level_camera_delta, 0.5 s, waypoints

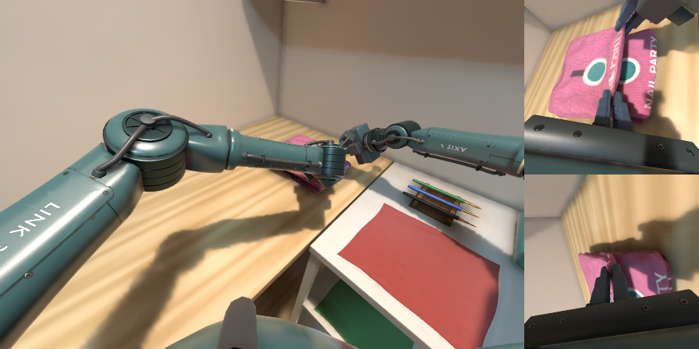R 268 347 568, -37 63 68, 45 76 -46, 7. L 163 344 463, 16 62 76, 56 58 -59, 6. Base. Camera 1203, 0 63 78, 100 0 0

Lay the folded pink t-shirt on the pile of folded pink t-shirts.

R503503497500500500498 L503503497499499499498 B500500500
